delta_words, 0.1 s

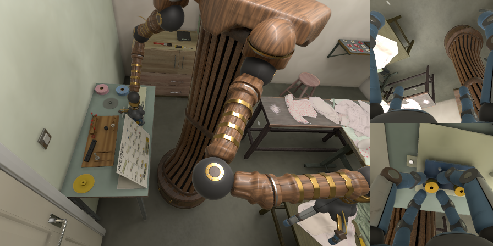R -252 1290 962, -1 100 0, 55 0 83, 35, tips 0 -27 179, 27 0 178, 0 27 179, -27 0 179. L 535 737 192, 0 100 0, -91 0 -42, 195, tips 0 110 179, 110 0 179, 0 -110 179, -110 0 179. Base. Camera 1339, 8 79 60, 100 -10 0

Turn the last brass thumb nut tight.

R left 1 ccw 23 close 10t500505500i496500500m500495500r506500500 L right 0
